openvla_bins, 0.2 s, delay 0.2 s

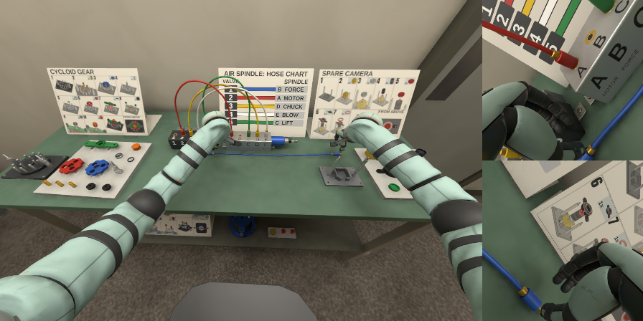R 413 -58 675, 27 63 73, 10 -77 63, 24, tips 12 21 104, 18 58 105, 3 58 105. L -104 -66 680, -25 61 75, -1 77 -64, 23, tips 13 -22 104, 18 -57 105, 3 -57 105. Base. Camera 516, -1 -67 -74

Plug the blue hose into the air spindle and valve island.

127 134 135 128 128 128 84 128 128 128 128 128 128 128 128 128 128 128 128 128 128 128 73 128 128 128 128 128 128 128 128 128 128 128 128
